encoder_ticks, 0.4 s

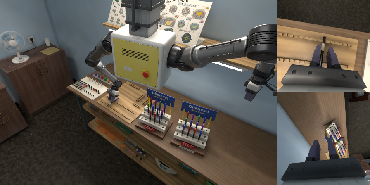R joints 38 137 -77 128 107 -48 -82, 130 -590 533, 0 0 -100, -94 33 0, 24. L joints 21 53 -85 79 66 -67 22, 164 421 63, -56 12 -82, 21 98 0, 21. Torso joints 655. Base. Camera -807 -414 1171, 68 37 -63, 48 -88 -1
2475,3603,1167,3500,3264,1502,1113,24,2281,2653,1079,2952,2801,1285,2302,21,655,0,0,2048

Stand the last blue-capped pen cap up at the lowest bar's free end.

2475,3603,1166,3500,3264,1502,1113,24,2270,2610,1081,2875,2805,1307,2270,21,655,0,0,2048
